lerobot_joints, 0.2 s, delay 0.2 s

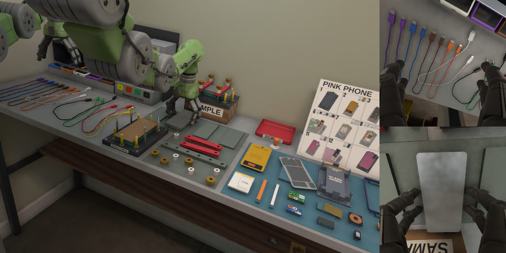R joints -14 42 12 41 141 117 59, 642 -58 20, 0 0 -100, -10 99 0, 79, tips 18 -48 147, 18 47 147, -18 48 146, -18 -47 147. L joints 34 10 76 22 127 139 -148, 496 480 145, 0 0 -100, 50 -87 0, 126, tips 18 74 147, 18 -74 147, -18 -74 147, -18 74 147. Torso joints 734. Base. Camera -201 -565 498, 77 43 -46, 54 -84 11
{"right_j1.pos": -13.9, "right_j2.pos": 41.9, "right_j3.pos": 11.9, "right_j4.pos": 41.3, "right_j5.pos": 141.1, "right_j6.pos": 116.6, "right_j7.pos": 59.0, "right_grip.pos": 63, "right_thumb_x.pos": 18.4, "right_thumb_y.pos": -47.6, "right_thumb_z.pos": 146.5, "right_index_x.pos": 18.4, "right_index_y.pos": 47.5, "right_index_z.pos": 146.6, "right_middle_x.pos": -18.4, "right_middle_y.pos": 47.7, "right_middle_z.pos": 146.4, "right_ring_x.pos": -18.4, "right_ring_y.pos": -47.3, "right_ring_z.pos": 146.8, "left_j1.pos": 34.2, "left_j2.pos": 9.8, "left_j3.pos": 76.3, "left_j4.pos": 22.3, "left_j5.pos": 126.9, "left_j6.pos": 138.8, "left_j7.pos": -147.5, "left_grip.pos": 100, "left_thumb_x.pos": 18.4, "left_thumb_y.pos": 74.0, "left_thumb_z.pos": 146.6, "left_index_x.pos": 18.4, "left_index_y.pos": -74.1, "left_index_z.pos": 146.5, "left_middle_x.pos": -18.4, "left_middle_y.pos": -74.1, "left_middle_z.pos": 146.5, "left_ring_x.pos": -18.4, "left_ring_y.pos": 74.1, "left_ring_z.pos": 146.5, "t1.pos": 733.9, "forward.pos": 0.0, "left.pos": 0.0, "turn_left.pos": 0.0}

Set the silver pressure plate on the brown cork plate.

{"right_j1.pos": -13.7, "right_j2.pos": 41.6, "right_j3.pos": 12.0, "right_j4.pos": 41.5, "right_j5.pos": 141.1, "right_j6.pos": 116.7, "right_j7.pos": 58.8, "right_grip.pos": 55, "right_thumb_x.pos": 18.4, "right_thumb_y.pos": -41.6, "right_thumb_z.pos": 146.5, "right_index_x.pos": 18.4, "right_index_y.pos": 42.5, "right_index_z.pos": 146.6, "right_middle_x.pos": -18.4, "right_middle_y.pos": 42.7, "right_middle_z.pos": 146.4, "right_ring_x.pos": -18.4, "right_ring_y.pos": -42.3, "right_ring_z.pos": 146.8, "left_j1.pos": 34.2, "left_j2.pos": 9.8, "left_j3.pos": 76.3, "left_j4.pos": 22.3, "left_j5.pos": 126.9, "left_j6.pos": 138.8, "left_j7.pos": -147.5, "left_grip.pos": 100, "left_thumb_x.pos": 18.4, "left_thumb_y.pos": 74.0, "left_thumb_z.pos": 146.6, "left_index_x.pos": 18.4, "left_index_y.pos": -74.1, "left_index_z.pos": 146.5, "left_middle_x.pos": -18.4, "left_middle_y.pos": -74.1, "left_middle_z.pos": 146.5, "left_ring_x.pos": -18.4, "left_ring_y.pos": 74.1, "left_ring_z.pos": 146.5, "t1.pos": 733.9, "forward.pos": 0.0, "left.pos": 0.0, "turn_left.pos": 0.0}
